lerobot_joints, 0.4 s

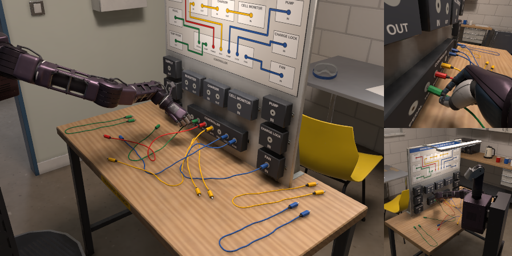R joints 58 49 -70 63 23 -75 146, 592 -480 899, 55 -18 -82, -30 -95 0, 1, tips 13 29 105, 13 48 106, 6 37 62, -8 34 55, -18 33 50. Torso joints 710. Base. Camera -496 -1333 1568, 71 55 -45, 61 -79 0
{"j1.pos": 57.7, "j2.pos": 49.3, "j3.pos": -70.5, "j4.pos": 63.2, "j5.pos": 22.7, "j6.pos": -75.2, "j7.pos": 145.7, "grip.pos": 1, "thumb_x.pos": 12.6, "thumb_y.pos": 28.5, "thumb_z.pos": 104.7, "index_x.pos": 13.5, "index_y.pos": 47.8, "index_z.pos": 106.0, "middle_x.pos": 5.7, "middle_y.pos": 36.7, "middle_z.pos": 62.1, "ring_x.pos": -8.3, "ring_y.pos": 34.1, "ring_z.pos": 55.4, "little_x.pos": -17.7, "little_y.pos": 33.1, "little_z.pos": 50.1, "t1.pos": 710.0, "forward.pos": 0.0, "left.pos": 0.0, "turn_left.pos": 0.0}

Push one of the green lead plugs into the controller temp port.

{"j1.pos": 58.5, "j2.pos": 47.9, "j3.pos": -70.3, "j4.pos": 60.1, "j5.pos": 22.7, "j6.pos": -73.9, "j7.pos": 144.3, "grip.pos": 1, "thumb_x.pos": 13.9, "thumb_y.pos": 39.1, "thumb_z.pos": 101.6, "index_x.pos": 15.5, "index_y.pos": 36.0, "index_z.pos": 102.7, "middle_x.pos": 5.7, "middle_y.pos": 37.0, "middle_z.pos": 61.9, "ring_x.pos": -8.3, "ring_y.pos": 34.1, "ring_z.pos": 54.5, "little_x.pos": -17.6, "little_y.pos": 33.1, "little_z.pos": 49.1, "t1.pos": 710.0, "forward.pos": -0.1, "left.pos": 0.0, "turn_left.pos": 0.0}
